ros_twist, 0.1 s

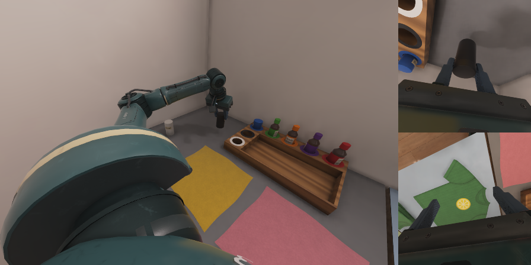R 320 -267 262, 0 0 -100, 0 100 0, 110. L 496 499 108, 38 14 -92, -37 93 -1, 42. Base. Camera 78 73 423, 45 68 -58, 83 -56 0

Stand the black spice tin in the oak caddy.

right_twist: {linear: {x: 0.000, y: 0.000, z: 0.000}, angular: {x: 0.00, y: 0.00, z: 0.00}}
right_gripper: {position: 0.110}
left_twist: {linear: {x: 0.090, y: -0.178, z: 0.047}, angular: {x: 0.01, y: 0.00, z: -0.22}}
left_gripper: {position: 0.036}
cmd_vel: {linear: {x: 0.000, y: 0.000}, angular: {z: 0.00}}
